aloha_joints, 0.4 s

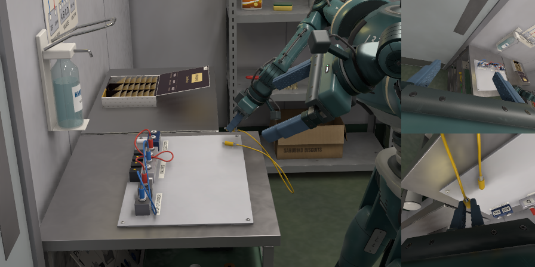R joints 50 89 -87 127 23 -54 95, 377 -417 57, 54 -23 -81, 45 89 5, 12. L joints 4 72 50 106 -75 90 10, 393 444 446, 73 -44 -53, -28 -89 37, 110. Torso joints 467. Base. Camera 554 1345 795, -4 -92 -39, -100 6 -3
[0.064, 1.255, 0.868, 1.857, -1.314, 1.573, 0.183, 1.00, 0.869, 1.558, -1.525, 2.223, 0.400, -0.950, 1.666, 0.10, 0.467, 0.000, 0.000, 0.000]

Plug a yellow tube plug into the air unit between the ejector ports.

[0.064, 1.254, 0.868, 1.857, -1.314, 1.573, 0.182, 1.00, 0.972, 1.567, -1.395, 2.173, 0.675, -0.891, 1.821, 0.00, 0.467, 0.000, 0.000, 0.000]
